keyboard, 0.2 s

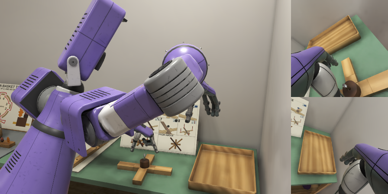R 182 318 935, 0 100 0, 76 0 65, 96, tips 15 -12 123, 21 106 124, 4 106 125, -13 107 122. L -4 591 1243, 0 100 1, -99 0 10, 71, tips 15 11 123, 17 -104 125, 5 -45 80, -10 -40 76. Base. Camera 699, 0 26 97, 100 0 0

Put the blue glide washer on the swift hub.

L> index -2 0 0 middle 1 1 -1 ring 0 0 -2
